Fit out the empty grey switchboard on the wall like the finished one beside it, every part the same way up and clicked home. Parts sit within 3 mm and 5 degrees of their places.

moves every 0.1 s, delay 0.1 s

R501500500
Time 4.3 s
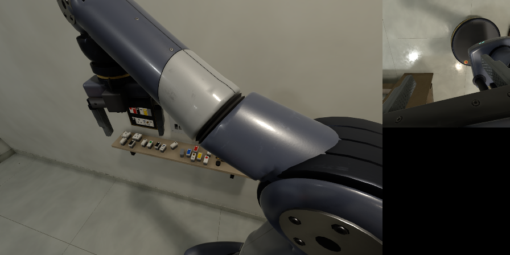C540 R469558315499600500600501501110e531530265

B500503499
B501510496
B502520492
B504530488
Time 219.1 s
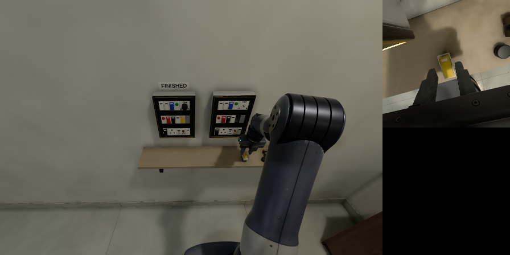C540 R573652380500598517600500499031e553543305

R500511499
R500507500
R500504499
hold
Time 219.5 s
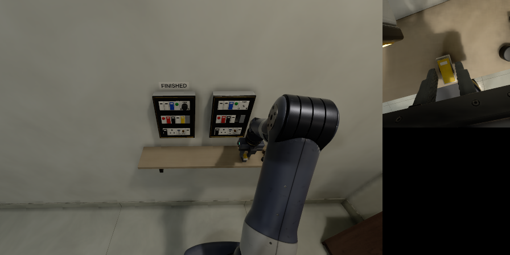C540 R573656380500599517600500499031e554545308

hold
R500499500500500500484
hold
hold
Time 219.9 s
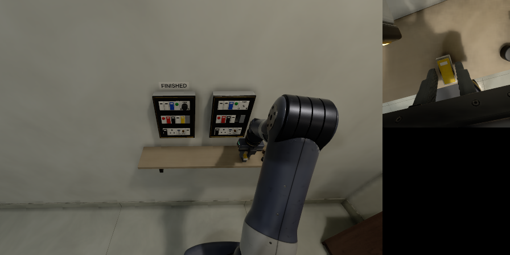C540 R573657380500599517600500499029e554545308

hold
hold
R500500499500500500491
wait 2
R500490498503500500500
R499480497506500500500
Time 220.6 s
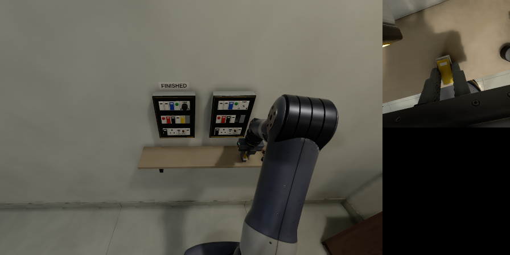C540 R573657380500599517600500499021e554545308

R498476496510500498500
R497478497514500496500
R496481498517501494500
R496483498518502492500
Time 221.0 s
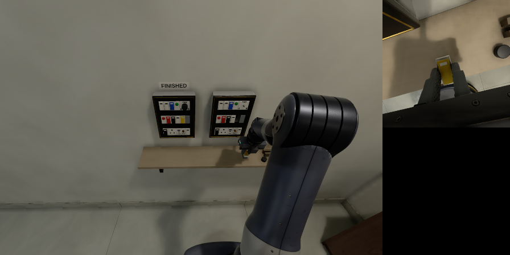C540 R572648379503595531600497498021e551539298

R495483499518502492500
R495482499518501493500
R495482499518500495500
R494481499519500496500
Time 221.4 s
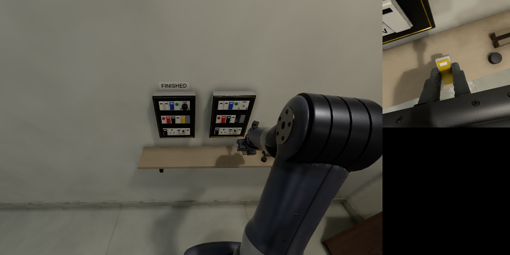C540 R571641379515583554599487494021e547534288

R494481499520499497500
R493480500520499498500
R493480500520498499500
R493480500520498500500
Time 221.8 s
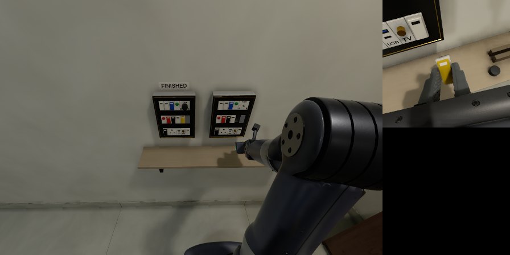C540 R568633378518563576598484490021e544532281

R493480500519498500500
R493480501519498501500
R493480501520497502500
R493480501520496502500
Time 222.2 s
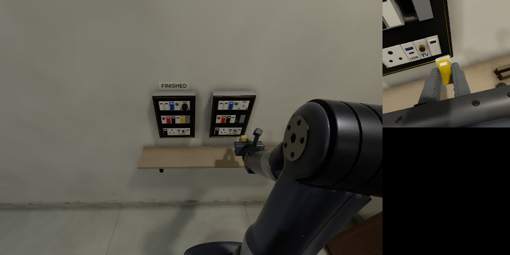C540 R565624379516539591598487488021e544532280

R493480502519495503500
R493480502518495504500
R493483502518494505500
R494483503518493505500
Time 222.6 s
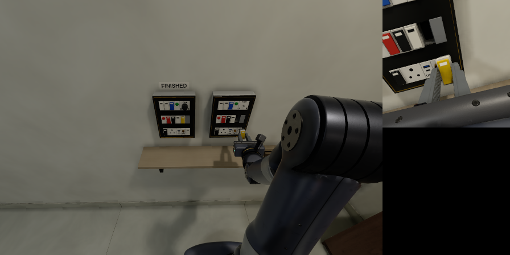C540 R562616379509513599600494492021e546533285

R494483505517494504500
R494482506515496502500
R494484510511498501500
R495487513507499500500
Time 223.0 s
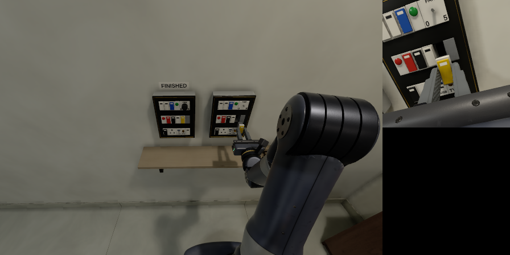C540 R559609381500488599600500500021e550537294

R497492509
R499497503501500500500
hold
hold
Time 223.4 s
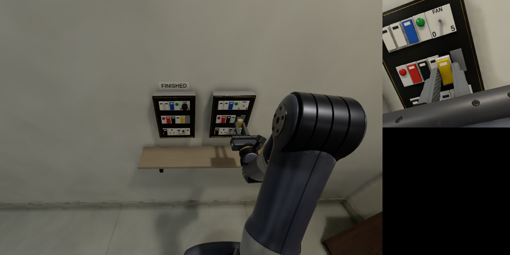C540 R558605385499482598600500501021e549538296

R501499500
R501499502500501499500
R501499506
R500500509
R500499510
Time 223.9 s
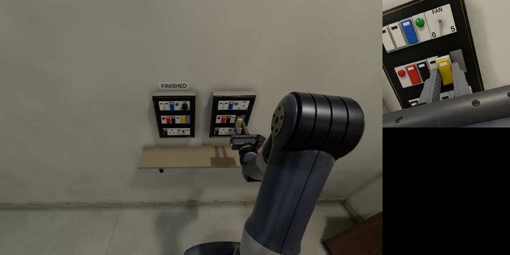C540 R558605386500482598600499500021e549538297

R500499511
R500500511
R501500510
R501500507
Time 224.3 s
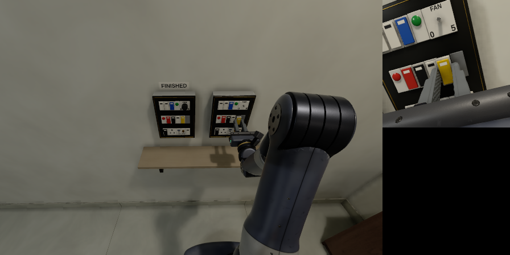C540 R558605391500482598600500500021e549539299

hold
hold
R501499502
R501499501500500500510
R501499501500500500507
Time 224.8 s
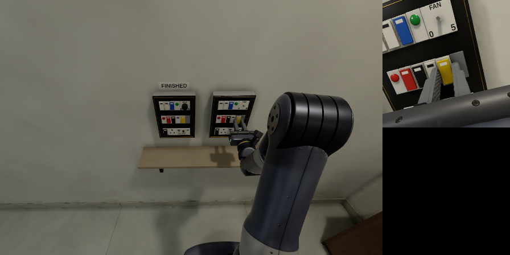C540 R558605392500482598600500500021e549539300

hold
hold
R500499500499501500500
R500499492492500500500
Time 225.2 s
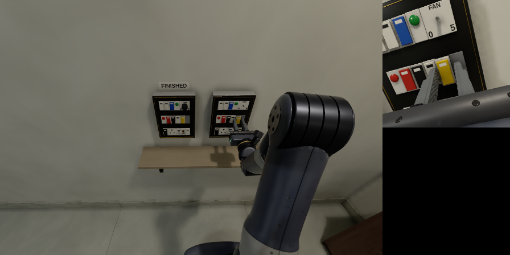C540 R558605392500482598600500500028e549539300

R500499484486499500500
R501499485490500501500
hold
R500501500499500500500
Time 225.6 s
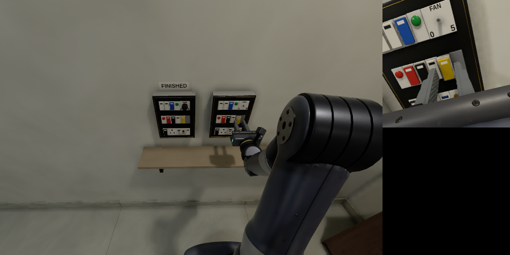C540 R558605388499495600600500501028e547534289

R500499500499500500472
R500499500500500500500
hold
hold
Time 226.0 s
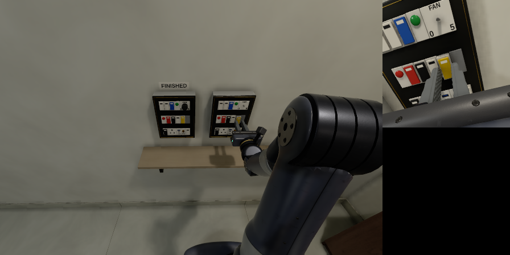C540 R558605387500496600600500500014e547534288

hold
hold
hold
R500500504
R500500509
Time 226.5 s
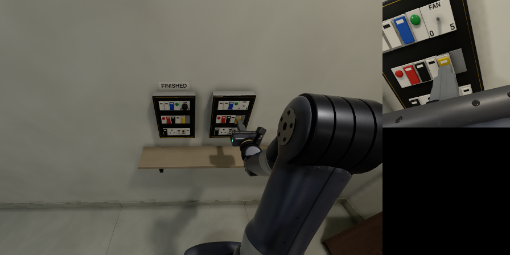C540 R558605388500496600600500500000e547534288

R500500510
R501499509
R501499510
R501499513
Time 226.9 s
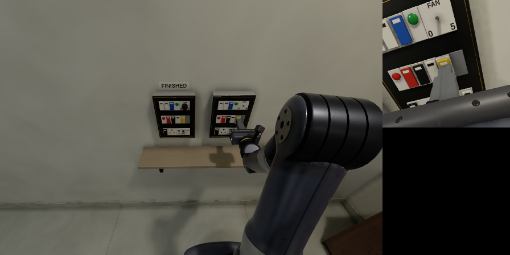C540 R558605391499496600600500501000e547535290

R500499515
R500499516
R501499514
hold
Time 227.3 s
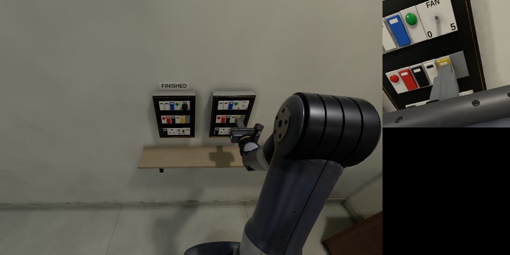C540 R558605393499496600600500501000e547535292

hold
R501499501
R501500491500500500536
R506505479497501500500
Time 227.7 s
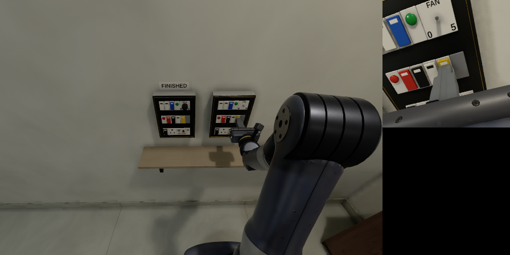C540 R558605393499497600600500501000e547535291

R512511473494501499500
R516514478489503498500
R517516487486506496500
R515515491485508494500
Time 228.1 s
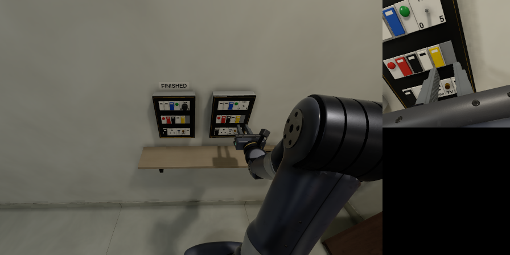C540 R562609383502506600600499499030e547533284

R515514493485509493500
R515514494485508493500
R516517494483507494500
R517518495482506495500
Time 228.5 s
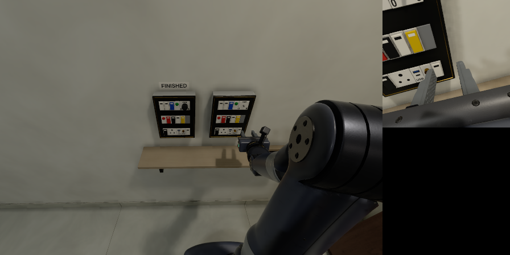C540 R569615380515527595599488488036e545531277

R518517496482505497500
R518518496482504498500
R517518496482503499500
R513515497485502500500
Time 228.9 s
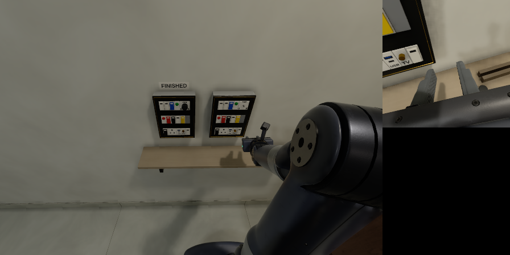C540 R576623378523550583597480485036e545531276

R512511497489502500500
R514509497491502499500
R513509498490501500500
R512513499487501502500
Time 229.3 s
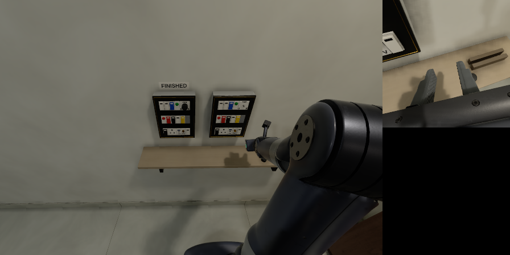C540 R581629377526564572596477487036e546531279

R515517498483500504500
R518519498482500505500
R517518498482500505500
R516518498483499507500
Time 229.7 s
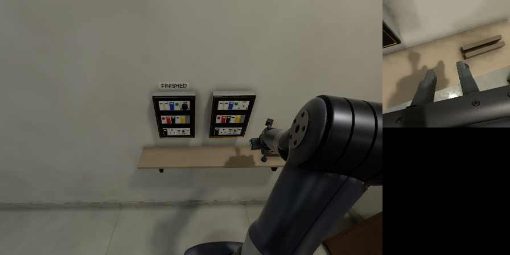C540 R587636377522580555597479492036e550534285

R515517499485498509500
R515517499486498511500
R514518500486498512500
R514520501487499509500
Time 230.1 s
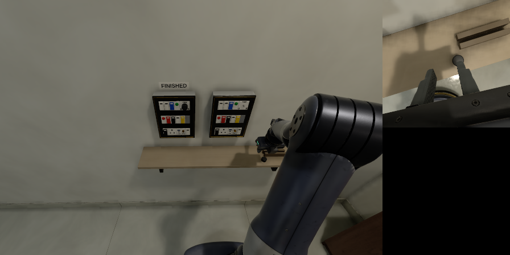C540 R594643376509593535600491498036e557539295

R515522502488499505500
R512522503491499502500
R508519504495500500500
R503511502
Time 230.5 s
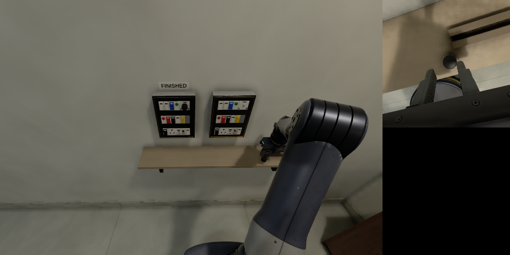C540 R599653377499598519600501501036e565547306

R501503500
hold
hold
R500504499
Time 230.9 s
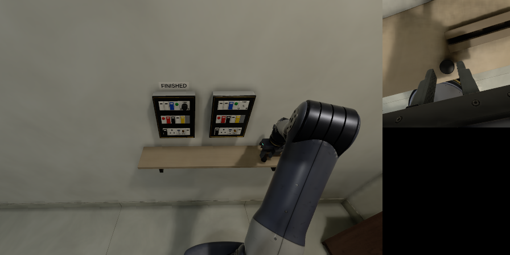C540 R601656378500599517600500500036e567549308

R500509499
R500512499
R500511499
R500508500
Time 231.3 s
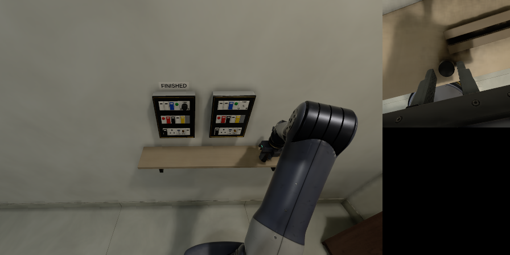C540 R601660378500599517600500500036e567550310

R500503500
hold
R500500499500500500483
hold
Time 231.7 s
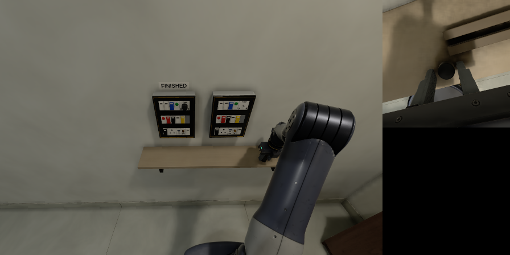C540 R601661378500599517600500500036e568551311

hold
hold
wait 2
R498488498502500500490
R495476497504500500500
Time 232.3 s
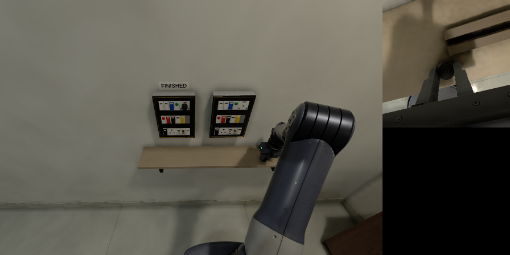C540 R601662378500599517600500500026e568551311

R491468497508500498500
R488467498512501496500
R488469499515502492500
R488474499515503489500
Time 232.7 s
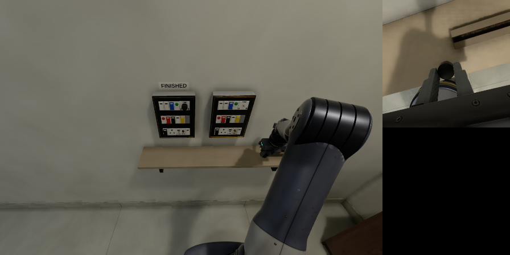C540 R597650377503596528600497499026e562543302

R488477500515503489500
R488476500516503489500
R487474500517502491500
R485473501518501493500
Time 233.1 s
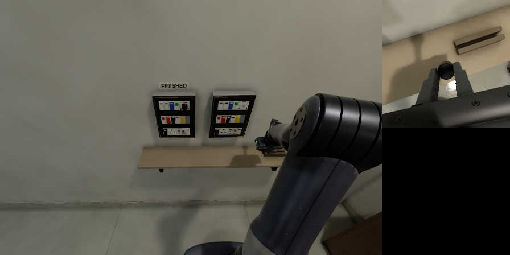C540 R592639377520585548598481492026e553536290

R485473501519501495500
R485474501518500497500
R487476501517499497500
R488479501515499498500
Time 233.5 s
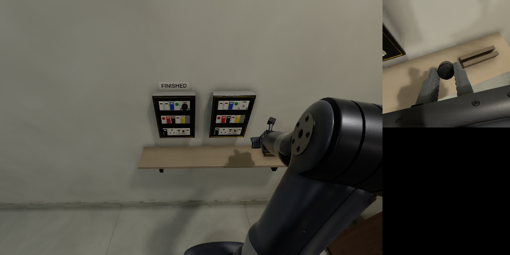C540 R586627378527567569596476485026e547532279

R487480502515498500500
R486477502517497501500
R484475502519497501500
R484474502519496501500
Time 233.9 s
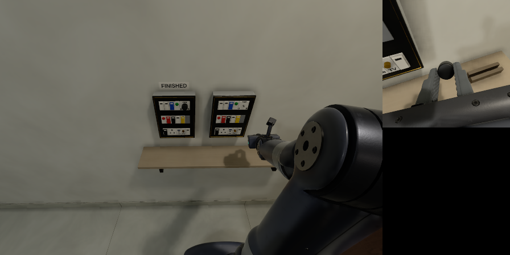C540 R581618379527548583596479482026e544530273

R484474502519495502500
R484475503519495504500
R485475503518494504500
R486478503516492505500
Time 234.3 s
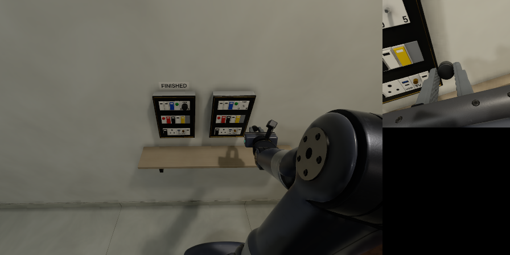C540 R574607380520523595598487482026e543530271

R487479503516490506500
R488480504516489506500
R487479505516490505500
R485475507515494503500
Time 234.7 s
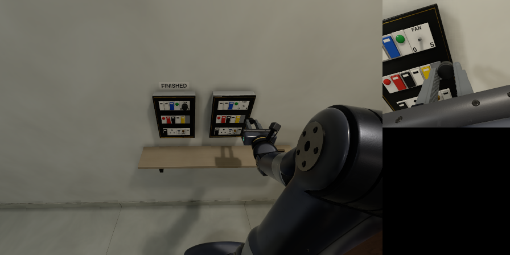C540 R568597381506501600600498494026e545531274

R484473509513497501500
R487479511508498500500
R492487511504499500500
R496493506
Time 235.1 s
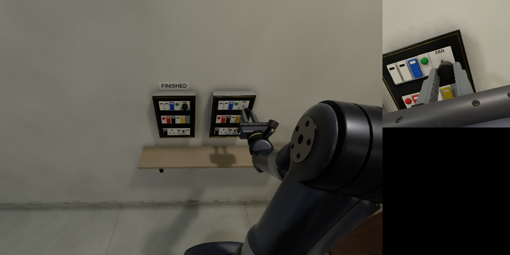C540 R562587385499483599600501501026e545531278

R499497502
hold
hold
hold
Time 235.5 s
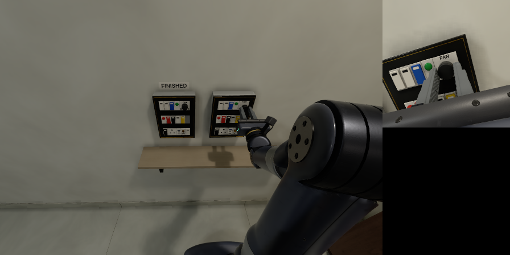C540 R561586387499482598600501501026e545531278

R501500501
R501500504500501499500
R501500506
R500500506
R500500506
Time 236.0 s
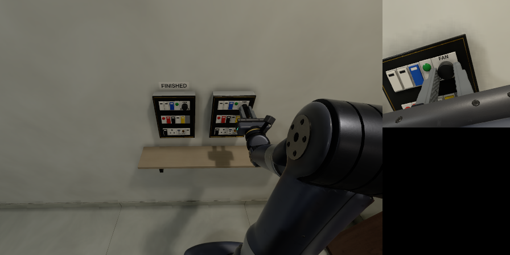C540 R561586389500482598600500500026e545531279

R500500506
hold
hold
hold
R501499505
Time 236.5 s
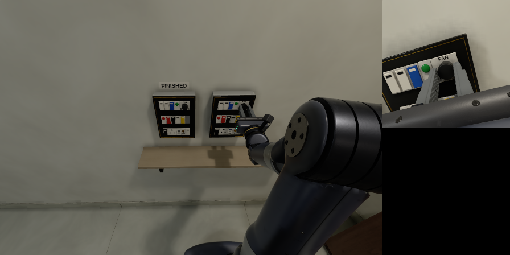C540 R561586390500482598600500500026e545532281

R500499509
R500499512
R500499514
R501499515
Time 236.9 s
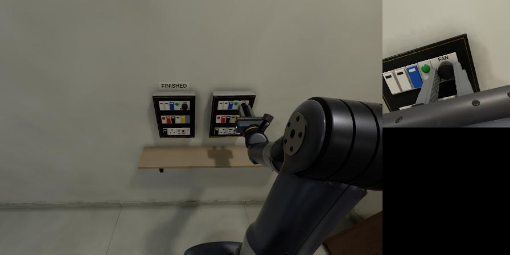C540 R561586392500482598600500500026e546532283

R501500515
R501500516
hold
hold
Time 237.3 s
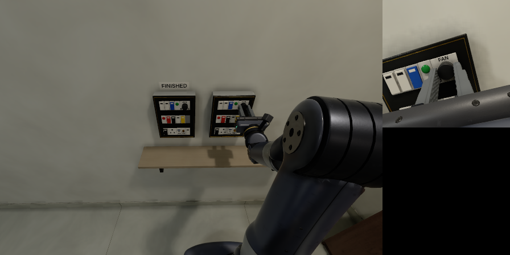C540 R561586392500481598600500500026e546532284

hold
R501500508
R501500503
R501500500
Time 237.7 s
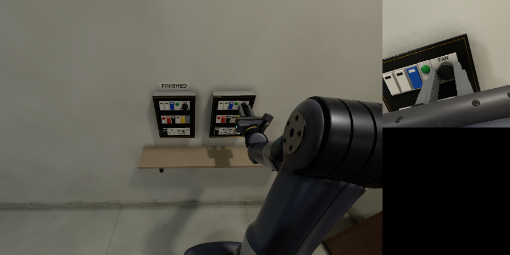C540 R561586392500481598600500500026e546532283

R501500498
R501500498
hold
hold
hold
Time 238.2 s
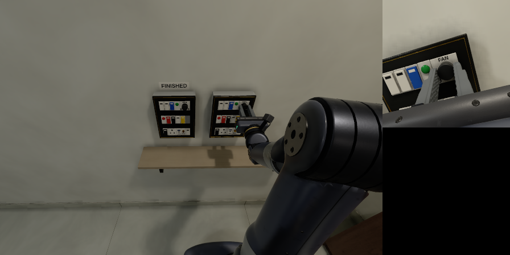C540 R561586391500481598600500500026e546532281

R501500499500500500510
R501500499500500500507
hold
hold
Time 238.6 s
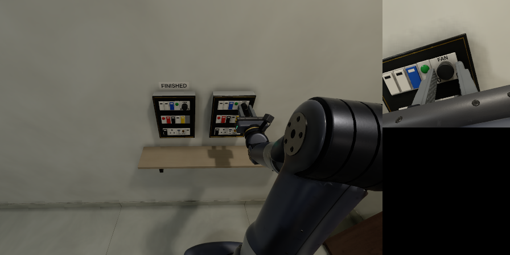C540 R561586391500481598600500500033e546532281

R500499499
R500499493
R500500486
R500501481499500500500
R499502477497500500540
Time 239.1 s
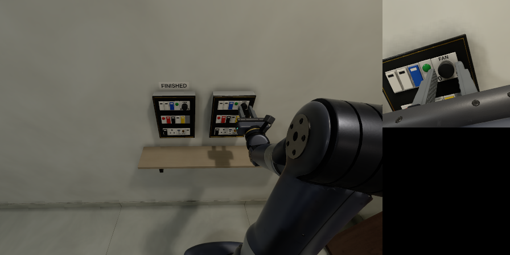C540 R561586388500482598600500500033e545531279

R496506470493500500540
R493512463489500500540
R489517458485500500540
R486522456482500500540
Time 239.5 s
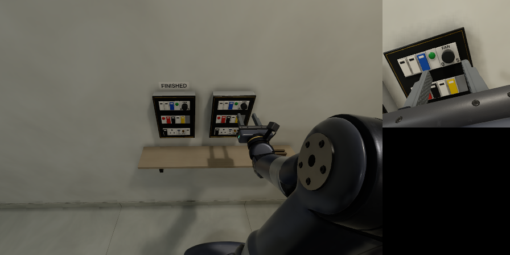C540 R559589376500491600600500500056e541529266

R484525456481500500540
R483526458482499500536
R484525462484499500500
R486522468487500500500
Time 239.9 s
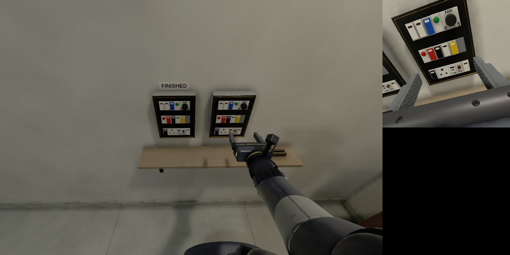C540 R552599357499518598600500501092e533531241

R489518475491500499500
R493513482
R496507491498500500500
hold
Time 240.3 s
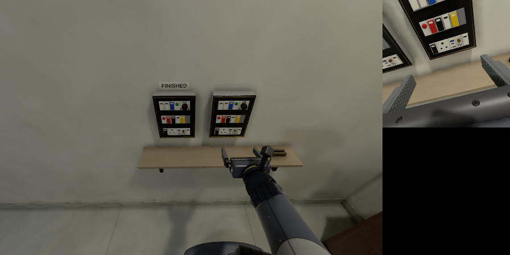C540 R547607345500530595600500500110e531535227

hold
hold
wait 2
R500500501
R501501502
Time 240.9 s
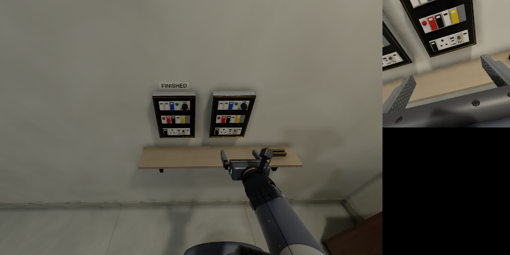C540 R547607345500531595600500500110e531536226

hold
hold
R500499500
hold
